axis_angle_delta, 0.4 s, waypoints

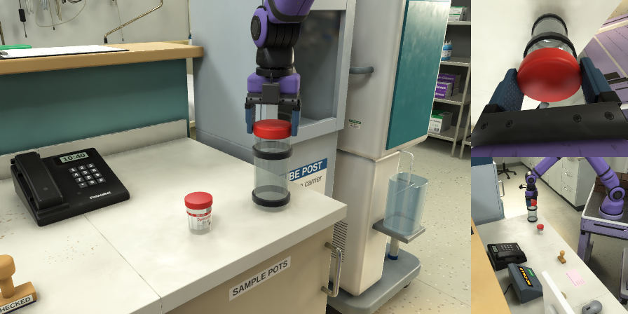R 475 -655 1072, 0 1 -100, -99 14 0, 77. Camera 476 94 1287, 9 -93 -35, -100 -10 -1

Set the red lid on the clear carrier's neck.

position: 0.0 0.1 -0.4; gripper: 6.7
